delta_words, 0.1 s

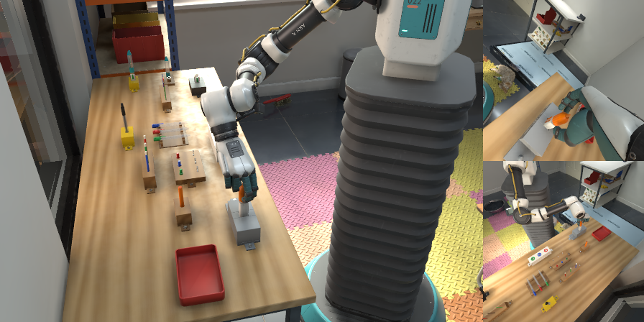R -1 679 849, 2 100 0, 42 0 -91, 33, tips 15 23 124, 24 71 125, 6 71 125, -10 41 62, -22 40 57. Base. Camera 804, -1 57 82, 100 1 0

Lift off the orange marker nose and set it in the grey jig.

R left 1 up 1 near 2 cw 24 tipleft 1 close 1i500500500m500500500r500500502l500500501 B500500500
